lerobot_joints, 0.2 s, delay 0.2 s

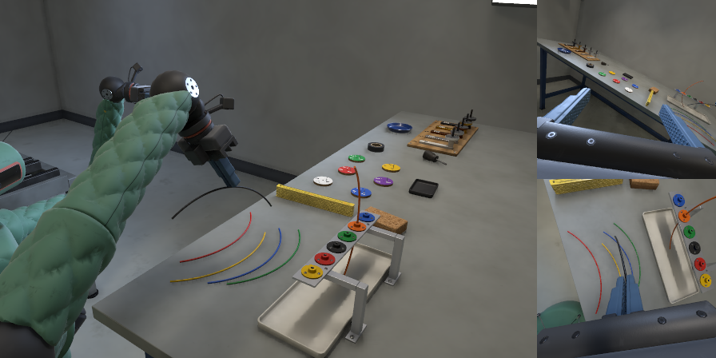R joints 38 132 6 121 -60 93 20, 386 -508 1044, 40 -29 -87, -2 -95 31, 3. L joints 73 22 -17 113 -105 74 20, 706 58 1066, 47 -88 -7, -87 -48 15, 110. Torso joints 185. Camera -202 -1061 1408, 72 56 -41, 62 -78 2
{"right_j1.pos": 38.2, "right_j2.pos": 132.1, "right_j3.pos": 5.7, "right_j4.pos": 120.9, "right_j5.pos": -59.5, "right_j6.pos": 92.9, "right_j7.pos": 20.0, "right_grip.pos": 3, "left_j1.pos": 73.1, "left_j2.pos": 21.6, "left_j3.pos": -16.9, "left_j4.pos": 113.1, "left_j5.pos": -104.8, "left_j6.pos": 73.6, "left_j7.pos": 19.7, "left_grip.pos": 100, "t1.pos": 185.3}

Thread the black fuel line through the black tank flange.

{"right_j1.pos": 33.9, "right_j2.pos": 134.3, "right_j3.pos": 5.0, "right_j4.pos": 110.6, "right_j5.pos": -65.9, "right_j6.pos": 102.9, "right_j7.pos": -3.5, "right_grip.pos": 0, "left_j1.pos": 73.1, "left_j2.pos": 21.6, "left_j3.pos": -16.9, "left_j4.pos": 113.1, "left_j5.pos": -104.8, "left_j6.pos": 73.6, "left_j7.pos": 19.7, "left_grip.pos": 100, "t1.pos": 185.6}
